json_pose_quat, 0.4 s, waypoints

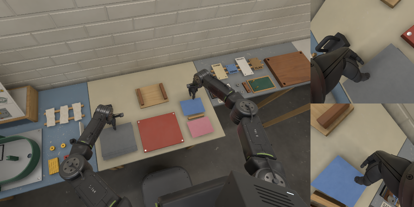R 596 -253 873, -57 2 -82, 82 -3 -57, 18, tips 13 18 104, 13 61 105, 5 37 62, -8 34 55, -18 33 50. L 524 270 854, -56 -1 -83, -83 -1 56, 18, tips 13 -18 104, 13 -61 105, 6 -37 63, -8 -34 56, -18 -33 50. Base. Camera 205 153 1830, 38 -15 -91, -26 -96 5
{"right": {"position": [0.596, -0.253, 0.873], "rotation": [0.213, -0.686, -0.665, 0.207], "gripper": 0.018, "thumb": [0.013, 0.018, 0.104], "index": [0.013, 0.061, 0.105], "middle": [0.005, 0.037, 0.062], "ring": [-0.008, 0.034, 0.055], "little": [-0.018, 0.033, 0.050]}, "left": {"position": [0.524, 0.270, 0.854], "rotation": [0.211, 0.679, -0.672, -0.207], "gripper": 0.018, "thumb": [0.013, -0.018, 0.104], "index": [0.013, -0.061, 0.105], "middle": [0.006, -0.037, 0.063], "ring": [-0.008, -0.034, 0.056], "little": [-0.018, -0.033, 0.050]}, "base": [0.000, 0.000, 0.000]}

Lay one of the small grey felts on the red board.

{"right": {"middle": [0.006, 0.037, 0.063], "ring": [-0.008, 0.033, 0.055], "little": [-0.018, 0.032, 0.050]}, "left": {"position": [0.510, 0.271, 0.858], "index": [0.012, -0.061, 0.105], "little": [-0.018, -0.032, 0.050]}}
